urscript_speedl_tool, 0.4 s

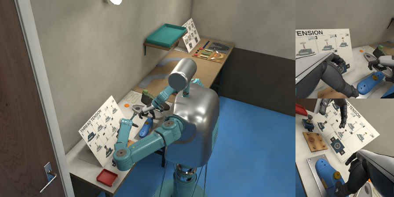R 20 1288 1523, 0 100 0, -100 0 8, 38, tips 16 10 115, 15 84 116, 6 43 74. L -90 1218 1383, 49 70 51, 81 -15 -57, 85, tips 15 3 125, 21 -96 125, 4 -96 126. Base. Camera 1405, 1 59 81, 100 -2 0

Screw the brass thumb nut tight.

speedl(in_tool([0.000, 0.001, -0.015, 0.00, 0.00, 0.00]), a=5) # right
rq_move(150) # right
set_thumb([-0.003, -0.001, 0.000]) # right
set_index([0.000, 0.000, 0.000]) # right
set_middle([0.000, 0.000, 0.000]) # right
speedl(in_tool([0.000, 0.000, 0.000, 0.00, 0.00, 0.00]), a=5) # left
rq_move(29) # left
set_thumb([0.000, 0.000, 0.000]) # left
set_index([0.000, 0.000, 0.000]) # left
set_middle([0.000, 0.000, 0.000]) # left
set_base([0.000, 0.000, 0.000])
